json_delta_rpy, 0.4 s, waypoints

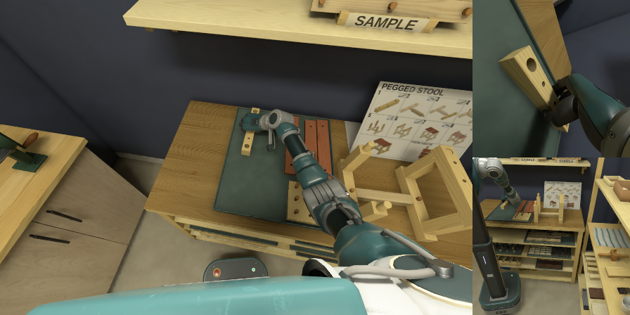R 681 -117 892, 49 -12 -86, 24 97 0, 32, tips 16 25 124, 21 72 125, 4 72 125, -13 71 122, -27 69 110. Base. Head -4 59. Camera 122 -8 1585, 51 -4 -86, -7 -100 0

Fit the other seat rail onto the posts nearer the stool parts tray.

{"arm": {"position": {"x": -0.4, "y": 0.2, "z": 5.1}, "grip": 0.18, "thumb": {"thumb_x": 3.1, "thumb_y": 38.5, "thumb_z": -16.9}, "index": {"index_x": -0.6, "index_y": -22.1, "index_z": -6.6}, "middle": {"middle_x": 0.2, "middle_y": -12.6, "middle_z": -4.1}, "ring": {"ring_x": 0.2, "ring_y": -6.9, "ring_z": -2.0}, "little": {"little_x": 0.0, "little_y": 0.2, "little_z": 0.0}}, "base": {"forward": 0.0, "left": -0.1, "turn_left": 0.0}}
